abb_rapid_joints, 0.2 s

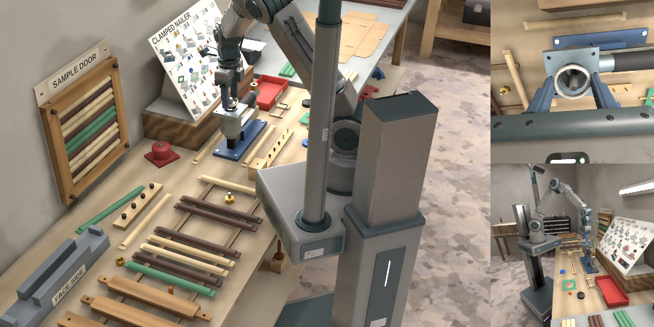R joints -55 32 -40 110 27 48 -47, 492 193 197, 0 0 -100, 74 -67 0, 52. Torso joints 533. Base. Camera -1114 655 1179, 77 -24 -59, -31 -95 -1
MoveAbsJ [-55.2,32.2,-40.0,109.5,27.1,48.1,-46.7], vmax, fine, tool0;
g_MoveTo 51.8;
Set_torso [532.5];
Set_base [0.0,0.0,0.0];

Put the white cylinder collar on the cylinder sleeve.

MoveAbsJ [-54.6,32.7,-39.4,110.0,27.8,47.1,-47.4], vmax, fine, tool0;
g_MoveTo 45.9;
